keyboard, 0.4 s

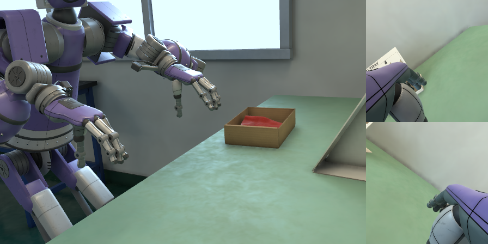R -183 266 740, 23 96 -13, 83 -26 -50, 96, tips 15 -12 123, 21 104 125, 4 106 126, -13 107 122. L 13 261 1065, 21 97 -15, -78 26 57, 96, tips 15 12 123, 21 -106 124, 4 -106 125, -13 -106 121. Base. Camera 1228, -2 27 96, 100 8 0

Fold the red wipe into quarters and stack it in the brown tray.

B -9 -37 -0.1
